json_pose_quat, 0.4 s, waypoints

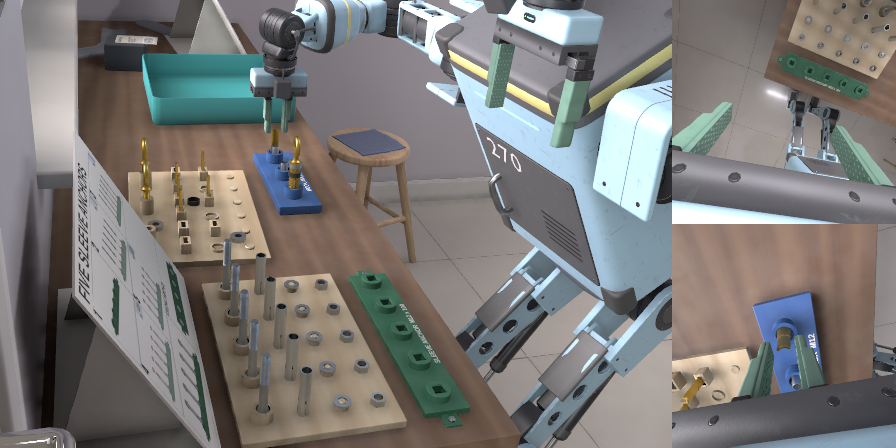R 350 -516 97, 0 0 -100, -99 14 0, 25. L 368 278 419, 0 0 -100, 0 -100 0, 110. Base. Camera 907 907 689, -40 -79 -47, -91 41 9
{"right": {"position": [0.350, -0.516, 0.097], "rotation": [0.000, -0.657, 0.754, -0.002], "gripper": 0.025}, "left": {"position": [0.368, 0.278, 0.419], "rotation": [0.000, -1.000, -0.001, 0.000], "gripper": 0.110}, "base": [0.000, 0.000, 0.000]}

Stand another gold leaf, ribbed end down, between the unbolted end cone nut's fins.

{"right": {"position": [0.351, -0.516, 0.112], "rotation": [0.004, -0.660, 0.751, -0.001], "gripper": 0.032}}
